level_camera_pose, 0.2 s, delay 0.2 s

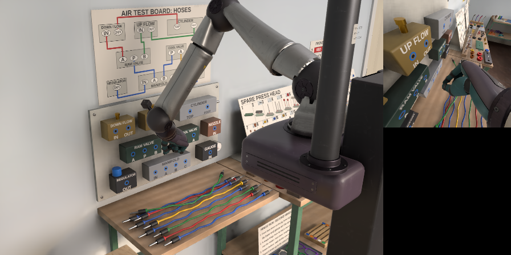R -83 550 1240, -33 86 38, 75 0 66, 0, tips 15 41 124, 17 52 126, 6 44 70, -10 40 62, -21 39 56. Base. Camera 1604, 0 35 94, 100 0 0
R479637560467586538575500566000t500500500i500500500m500500500r500500500l500500500 B500500500

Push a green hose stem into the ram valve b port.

R478637554467586538575500566009t501488500i499512500m500500505r500500503l500500502
